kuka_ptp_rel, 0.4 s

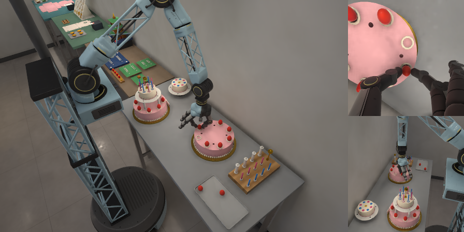R joints 7 52 -23 117 -129 -25 -32, 548 -242 111, -4 3 -100, -77 64 5, 20, tips 0 -21 176, 30 110 168, 0 22 178, -30 110 168. Torso joints 766. Camera 21 -992 1075, 32 65 -69, 86 -50 -8

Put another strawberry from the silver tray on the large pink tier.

GRIP(23.1)
SET_thumb({thumb_x 0.0, thumb_y -5.2, thumb_z 1.1})
SET_middle({middle_x 0.0, middle_y 5.5, middle_z 1.2})
